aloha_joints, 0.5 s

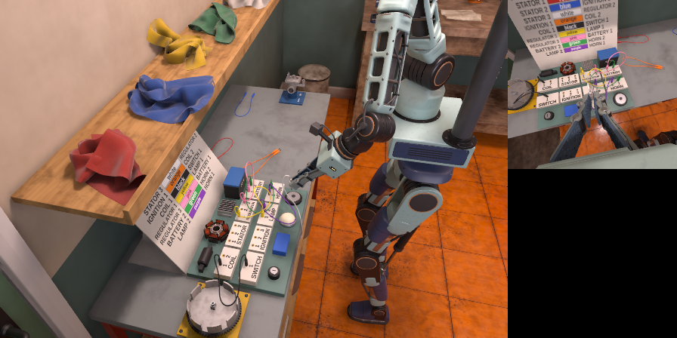R joints -47 29 25 122 -72 52 126, 343 350 1012, 60 -10 -79, -1 -99 11, 8. Torso joints 435. Base. Camera 244 1104 1721, 21 -72 -66, -97 -25 -3
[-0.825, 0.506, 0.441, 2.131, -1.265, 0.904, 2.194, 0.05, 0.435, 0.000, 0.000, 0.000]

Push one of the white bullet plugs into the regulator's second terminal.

[-0.705, 0.691, 0.288, 2.001, -1.585, 0.752, 2.348, 0.00, 0.434, 0.000, 0.000, 0.000]
